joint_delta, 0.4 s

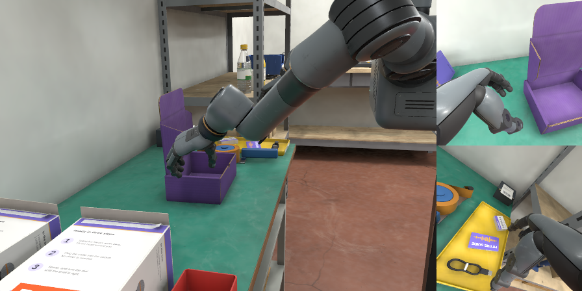R joints 94 123 -121 128 58 -33 50, 469 -470 918, 0 0 -100, 99 -16 0, 69, tips 17 -12 122, 29 104 124, 6 44 75, -13 40 67. L joints 74 95 -103 129 28 -22 114, 539 209 901, 6 -51 -86, -98 -17 4, 60, tips 17 -9 124, 27 -85 125, 6 -85 125, -16 -85 121. Torso joints 609. Base. Camera 208 1071 1199, 29 -92 -27, -96 -29 -3

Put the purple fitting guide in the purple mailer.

R476369494378628611337484t500510502i499487501m500500500r500500500 L500501500501499500500499t500500500i500500500r500500500 B500500500
